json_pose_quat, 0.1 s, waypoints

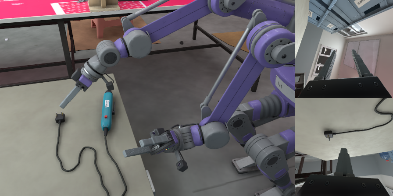R 833 -142 515, 71 1 -70, 14 98 16, 0. L 650 174 560, 75 46 47, -63 32 71, 52. Camera 741 629 1026, -21 -80 -56, -97 26 0
{"right": {"position": [0.833, -0.142, 0.515], "rotation": [0.381, 0.097, 0.918, 0.045], "gripper": 0.000}, "left": {"position": [0.650, 0.174, 0.560], "rotation": [0.634, 0.096, 0.507, 0.577], "gripper": 0.052}}

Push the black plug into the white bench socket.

{"right": {"position": [0.828, -0.181, 0.487], "rotation": [0.412, 0.053, 0.909, 0.009], "gripper": 0.022}, "left": {"position": [0.650, 0.173, 0.560]}}
